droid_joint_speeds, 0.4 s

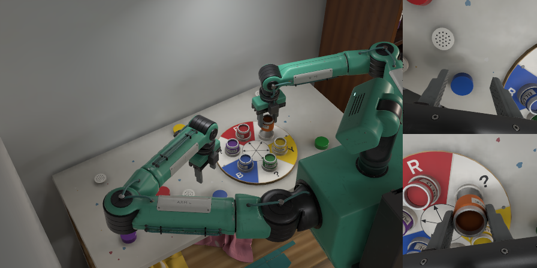R joints 94 16 -97 91 -87 84 -106, 584 10 87, 0 0 -100, 0 -100 0, 46. L joints 96 68 -98 127 91 -86 90, 449 306 97, 0 -1 -100, 51 -86 1, 63. Torso joints 573. Base. Camera -598 686 1465, 65 -23 -73, -38 -92 -4

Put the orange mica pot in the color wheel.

[0.00, -0.01, 0.00, -0.02, 0.00, 0.00, 0.00, 0.66, -0.10, 0.34, 0.00, -0.13, -0.08, 0.03, -0.46, 0.43, 0.000, 0.000, 0.000, 0.000]
